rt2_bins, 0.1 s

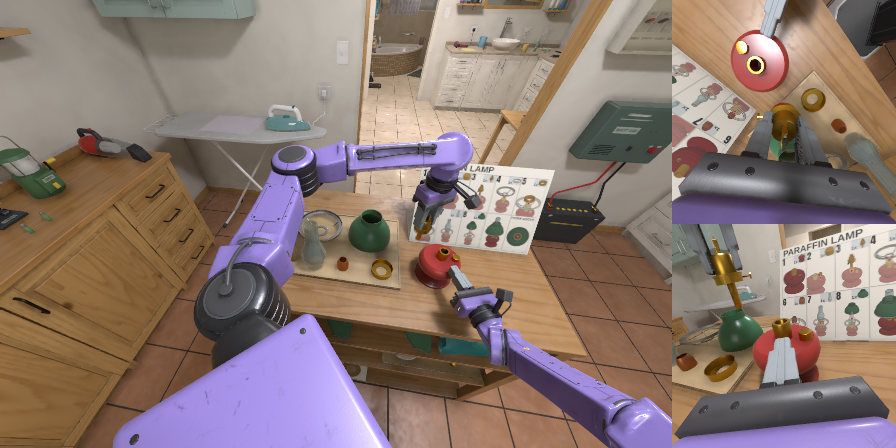R 581 188 110, 40 91 -7, 91 -40 0, 0. L 552 313 227, -1 0 -100, -99 16 1, 33. Base. Head 57 46. Camera 93 67 688, 38 58 -72, 83 -55 0

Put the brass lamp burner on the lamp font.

0 128 128 128 128 128 128 254 137 117 126 128 128 142 255 128 128 128 128 128
